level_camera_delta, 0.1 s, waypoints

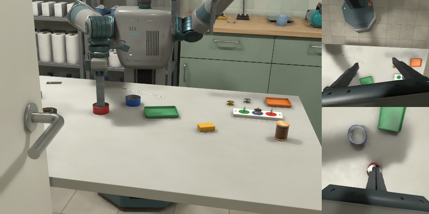R -188 470 1189, 1 100 -9, 11 -9 -99, 2. L 122 255 1428, 0 100 0, 100 0 1, 128. Camera 491, 1 37 93, 100 -2 0

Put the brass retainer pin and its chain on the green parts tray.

R500400500485500497498 L499499501500500500500
